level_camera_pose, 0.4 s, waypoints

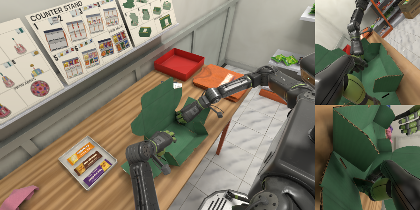R 89 772 670, -46 78 41, -66 1 -75, 0, tips 17 41 124, 18 54 125, 5 53 125, -12 52 120, -27 50 109. L -2 690 432, 7 96 25, -65 24 -72, 87, tips 14 4 124, 21 -98 125, 4 -98 126, -13 -98 122, -27 -97 106. Base. Camera 816, -4 70 72, 100 6 0
R522693417454578541434501425000t500500500i500500500m500500500r500500500l500500500 L499672358507596525435524428087t500500500i500500500m500500500r500500500l500500500 B500500500

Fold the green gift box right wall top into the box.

R522695418455579540434500425000t507523489i501486494m500496498r500498499l499499500 L497675340514587547438545436086l500498499
